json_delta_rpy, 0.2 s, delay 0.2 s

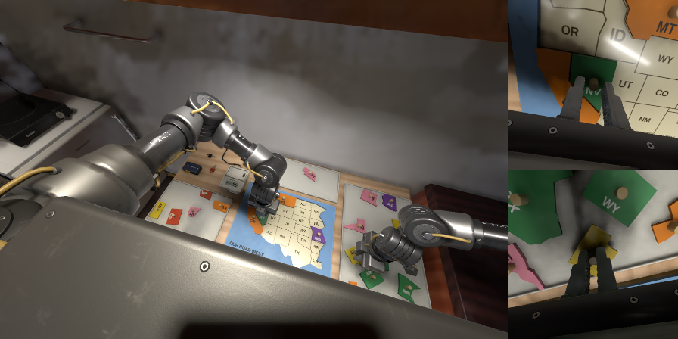R 299 -323 39, 0 -1 -100, -99 13 0, 10. L 365 52 42, 0 0 -100, -11 -99 0, 24. Base. Camera 119 19 727, 53 15 -83, 27 -96 0

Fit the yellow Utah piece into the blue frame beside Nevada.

{"right": {"position": {"x": 3.3, "y": 19.8, "z": 13.1}, "rotation": {"roll": 0.1, "pitch": 0.1, "yaw": 8.6}, "grip": 0.00}, "left": {"position": {"x": -7.1, "y": 21.5, "z": 12.3}}}
